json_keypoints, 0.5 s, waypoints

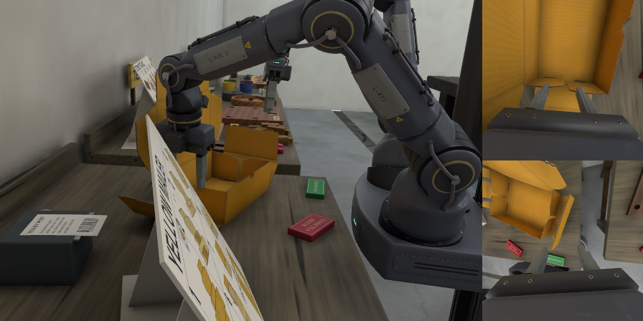R 415 -145 191, 4 29 -95, 18 -94 -28, 58. L 536 187 85, -1 -12 -99, -97 22 -1, 54. Base. Camera 284 1014 394, 16 -94 -29, -98 -18 5
{"right": {"points": [410.2, -180.7, 305.7, 408.2, -108.5, 202.2, 422.4, -182.4, 180.1]}, "left": {"points": [538.0, 201.7, 204.5, 500.1, 195.6, 84.9, 572.5, 179.1, 85.9]}, "base": [0.0, 0.0, 0.000]}

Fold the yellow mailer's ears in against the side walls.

{"right": {"points": [415.9, -216.3, 244.7, 432.0, -133.8, 150.5, 420.4, -204.7, 119.0]}, "left": {"points": [536.4, 201.6, 199.0, 497.5, 195.6, 79.6, 570.6, 178.9, 80.2]}, "base": [0.1, 0.1, 0.000]}
